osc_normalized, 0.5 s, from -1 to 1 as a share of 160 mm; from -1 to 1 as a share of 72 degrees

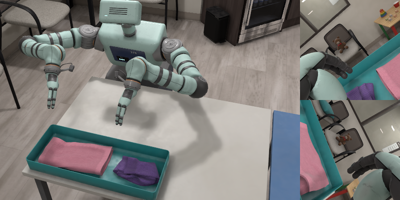R 671 -141 170, 38 -6 -92, 83 46 31, 65, tips 12 1 105, 18 78 106, 3 78 106. L 669 159 172, 23 -12 -97, -97 -12 -22, 65, tips 13 -1 104, 18 -78 105, 3 -78 105. Base. Camera 1551 566 1072, -73 -24 -64, -31 95 0

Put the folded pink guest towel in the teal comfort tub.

[-0.014, -0.009, 0.006, 0.000, -0.001, -0.004, -0.62, 0.000, 0.000, 0.000, 0.000, 0.000, 0.000, 0.000, 0.000, 0.000, -0.014, 0.000, 0.004, -0.002, 0.004, -0.008, -0.61, 0.000, 0.000, 0.000, 0.000, 0.000, 0.000, 0.000, 0.000, 0.000, 0.000, 0.000, 0.000]
